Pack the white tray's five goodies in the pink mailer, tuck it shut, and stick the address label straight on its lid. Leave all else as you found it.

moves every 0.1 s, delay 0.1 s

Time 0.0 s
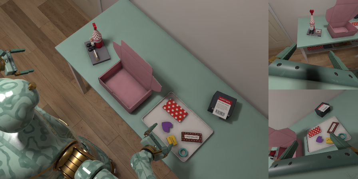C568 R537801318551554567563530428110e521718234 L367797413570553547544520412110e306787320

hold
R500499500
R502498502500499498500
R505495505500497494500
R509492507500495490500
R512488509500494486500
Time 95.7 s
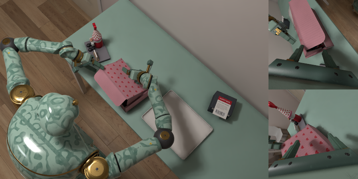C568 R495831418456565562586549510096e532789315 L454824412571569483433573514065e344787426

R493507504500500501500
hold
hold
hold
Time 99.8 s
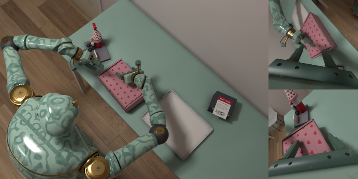C568 R489839418452564560587524543096e531794316 L454814411571569482432573513061e344784426

R514465490502499496460 L499499499488489505500
R526469483505497493460 L502501493486491505500
R536483478508495489460 L502501493486491505500
R543493475509494487488 L502502493486491505500
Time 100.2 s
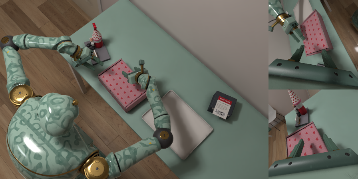C568 R499828412457564563587511548056e537787306 L454814410568570479427567488061e345784427

R544497474509494487500 L502502493487491504500
R545499474509494486500 L501501492486491504500
R544499474509494486500 L501501492486491505500
R544499474509494487500 L502501493486491505500
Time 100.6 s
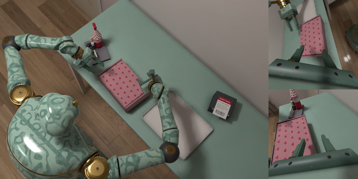C568 R519827401464563569582485556055e542788291 L455815407566570474426557464061e347785428

R544499474509494487500 L502501493486491505500e503499502
R545498474509494486500 L502501493486491505500e503498501
R544498474509494487500 L502501493487491504500
R545497473510494486500 L501500493486490504500
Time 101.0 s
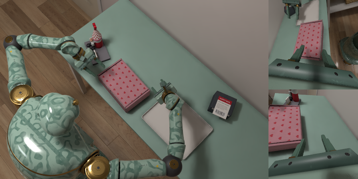C568 R539826390470559575571462559055e543790277 L456815404566568468429542443061e349785428

R544500473509494486500 L501502493486490505500
R545498474509494486500 L502501494486491505500
R544498474509494487500 L502501493486491505500
R544498474510494486500 L502501493486491505500
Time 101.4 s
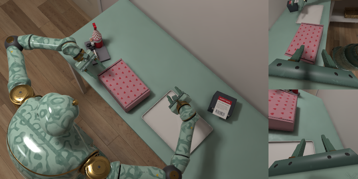C568 R558825379474553581556440557055e543793269 L457816402565566463436522426061e349786428

R544498474510494486500 L502501493486491505500
R543498474509494486500 L502501493486491504500
R543497474509494486500 L502500494487491504500
R543497474509494486500 L501499496492494503500
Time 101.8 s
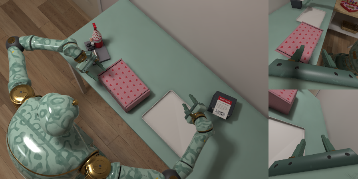C568 R578824367477546586537423551055e542796267 L458816399566562459446501416061e350788428

R540498476509494487500
R524499485506496492500
L499500500
hold
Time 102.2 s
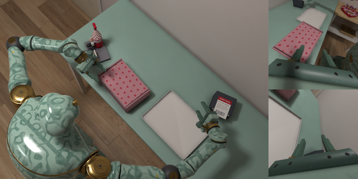C568 R589824361477541589524414545055e542797271 L458816398566562459448499415061e350788428

hold
hold
hold
B500497500
B501488502
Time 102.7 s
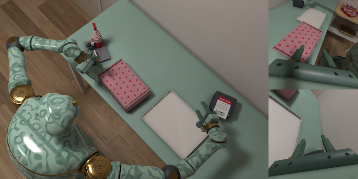C568 R589824361478541588524414546055e542797271 L458816398566562459448499415061e350788428

B502476504
B503464506
B503455507
B504448508
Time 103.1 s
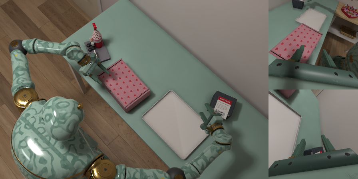C568 R598824356477541588524414546055e554797264 L466816392567562460449499414061e360788418

B504446508
B504445509
B504447508
B504453507
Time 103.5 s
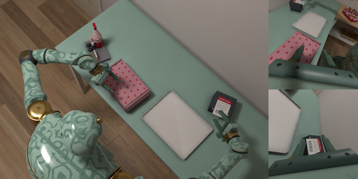C568 R613824348474541588523414547055e569797257 L481816381568562461451499413061e372788407

B503462506
B502474504
B501486502
hold
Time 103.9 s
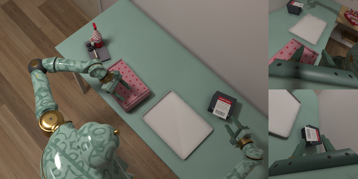C568 R627824341473541587522414547055e585797249 L494816371568563462453499412061e384788395

hold
hold
hold
hold
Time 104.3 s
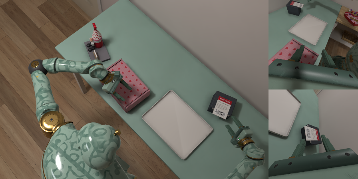C568 R627824341473541587522414547055e584797249 L494816371569562462453499412061e384788395

hold
hold
hold
Re498507501
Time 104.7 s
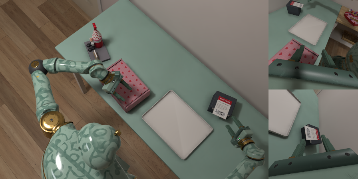C568 R627824341473541587522414547055e584797249 L494816371569562462453499412061e384788395

R499500500e497512503
Re497513504
Re497512504
Re497512505
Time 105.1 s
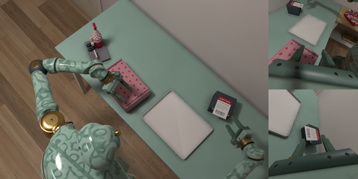C568 R627824341473541587522414547055e583802250 L494816371569562462453499412061e384788395

Re497512505
R499500500e497511506
Re498506504
hold
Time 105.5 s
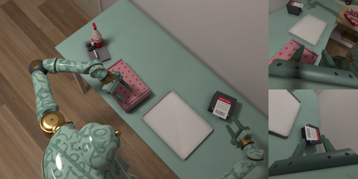C568 R627824341473541587522414547055e582806252 L494816371569562462453499412061e384788395

hold
R499514510498505498500
R498528520497509495500
R496527527498507496500
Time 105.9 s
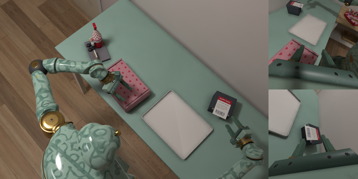C568 R626828344478543587522415548055e580810252 L494816371569562462453499412061e384788395

R495520528
R495513523
R496507515
hold
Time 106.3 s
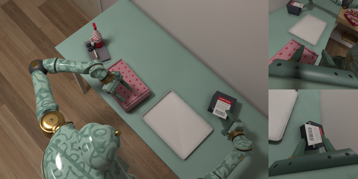C568 R625836355483544588522415547055e579812260 L494816372569562462453499412061e384788395

R499499499500501500489
R499497496
R498497496500500500486
R498497496
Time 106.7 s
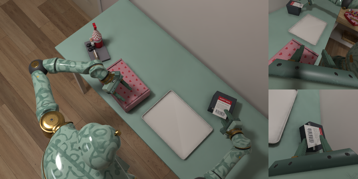C568 R624836355484545588522415547031e579813258 L494816371569562462453499412061e384788395

R498497496500500500485
R499497497
R499498498
hold
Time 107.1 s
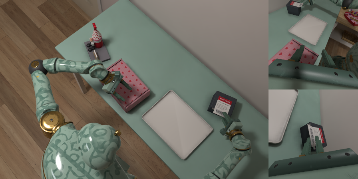C568 R624835354484545588522415547015e579813257 L494816371569562462453499412061e384788395

hold
R499499500500500500485
hold
R499500499500499500500 L500500500500500500460
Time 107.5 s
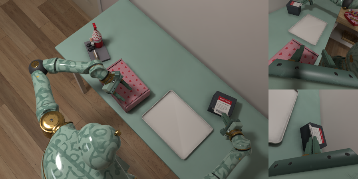C568 R624835354484544588522415547000e579813257 L494816371569562462453499412061e384788395

R499493499 L503500504500499500460
R499483499500500500500 L506501508500498500460
R498475498502500499500 L507501510500497500476
R496469497505500498500 L508501510500497500500
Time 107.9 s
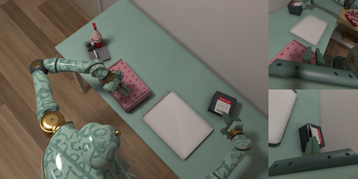C568 R623830354484544588522414547000e580811255 L496817374569562464454499411001e386788396

R487467499509500496500 L508501510500497500500
R476469501511499495500 L508501511500497500500
R463479508508499496500 L507501511501497499500
R454491515504500498500e492516489 L507501510501497499500
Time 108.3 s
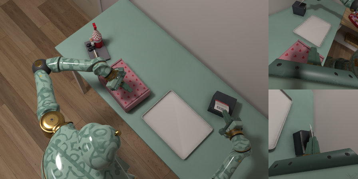C568 R618818353486535593517409537000e579813248 L499817378570562466458498409000e388789397

R450498519 L508501510500497500500
R450500519502500500500 L508501511500497500500
R451500518 L508501511500497500500
R450499518502499499500 L508501510500497500500
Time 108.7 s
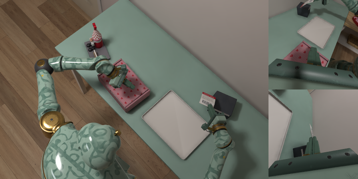C568 R594817361487531594515407533000e576820245 L503818384572562470462499407000e391789398

R449499519502499499500 L508501510501497500500
R449500519502500500500e491515513 L508501510501497500500
R450500519502500500500e489517517 L508501510500497500500
R450500519502499499500e488517520 L507501510500497500500
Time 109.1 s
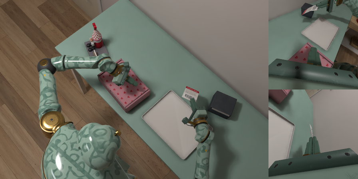C568 R572817369487529595514406530000e572826250 L507819388573562473466499406000e395790398

R450500519 L507501511500497500500
R450500518502500499500 L508501511500497499500
R450499518 L508501510500497499500
R454499517 L507501509
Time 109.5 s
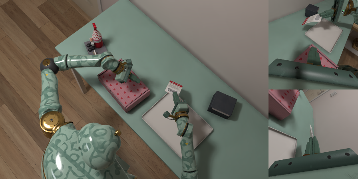C568 R550817378486526596513405528000e565833261 L510820393575562476470499405000e398791399

R471499510501500499500 L504500506501499500500
R490500503
hold
hold
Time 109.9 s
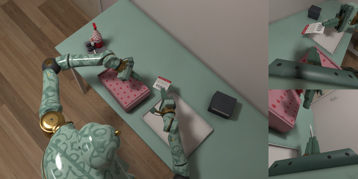C568 R540817381487525596512404527000e561836265 L512820395575562478472500404000e399791399

hold
hold
B500501499
B498505497
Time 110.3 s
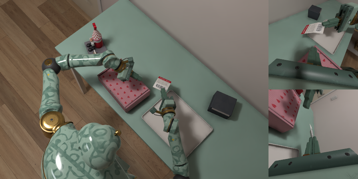C568 R540817381487525596512404527000e561836265 L512820395575562478472500404000e399791399

B496511494
B494516491
B493521489
B491526486
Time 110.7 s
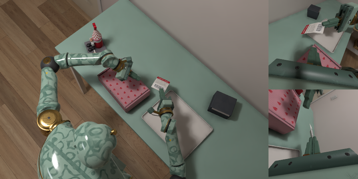C568 R536817381489525596513404526000e555835265 L508820396575562476469500405000e395791403

B489531483
B488535481
B487540478
B486544476
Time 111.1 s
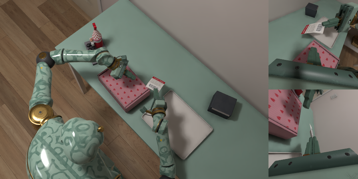C568 R528817381495525597515404526000e539835264 L501820397573562472464500407000e388791411

R499499500 B485547474
B484548473
B483551472
B483552472
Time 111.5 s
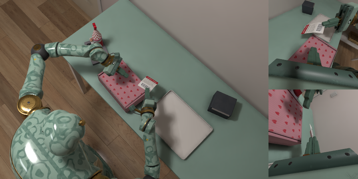C568 R516817382503525597517404524000e518835264 L491820400570562466456500410000e380791423

B483552472
B482554470
B483552471
B483551472
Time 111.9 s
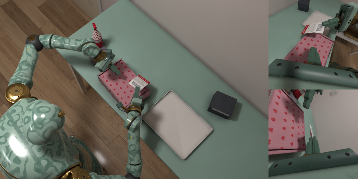C568 R503817384511525596519404523000e495835267 L479820405567562459448500414000e371791437

B483550473
B484548474
B485547475
B486543477
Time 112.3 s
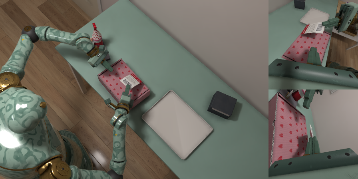C568 R492817387519525595520404521000e474835271 L469820410564562454442500419000e364791451

B487538479
B489534481
B490530483
B491525486
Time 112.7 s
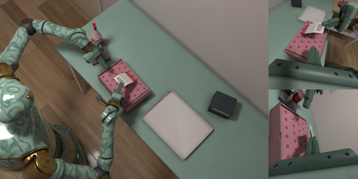C568 R484817390525525594522404520000e459835275 L463820414561562450437500422000e360791461

B493520489
B495515492
B497509495
B498504498
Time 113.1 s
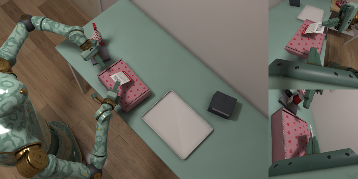C568 R480817391527525593522404519000e452835277 L460820416560562449435500424000e358791466

hold
hold
hold
hold
R502513499
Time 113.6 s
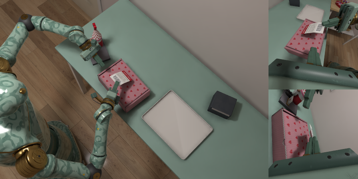C568 R480817391527525593522404519000e452835277 L460820416560562449435500424000e358791466

R505526498
R505529498
R502525498
R499519498
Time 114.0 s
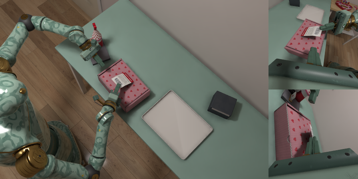C568 R482827391527525593522404519000e448839274 L460820416559562449435500424000e358791466

R499516498
R499511499
R499509500
R499505500
